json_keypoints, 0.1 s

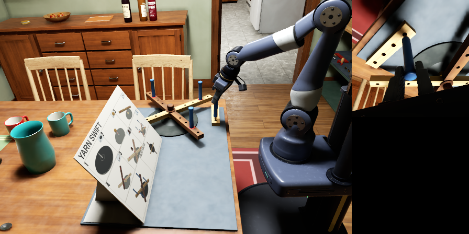R 329 -186 136, 32 -21 -92, 54 84 0, 20. Base. Camera 470 852 721, 3 -84 -54, -100 0 -6
{"arm": {"points": [290.9, -161.6, 247.2, 318.7, -203.1, 136.2, 340.2, -169.5, 136.3]}, "base": [0.0, 0.0, 0.000]}

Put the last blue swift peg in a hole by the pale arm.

{"arm": {"points": [300.4, -163.2, 272.5, 333.2, -200.7, 161.6, 350.1, -166.2, 161.6]}, "base": [-0.1, 0.0, 0.000]}
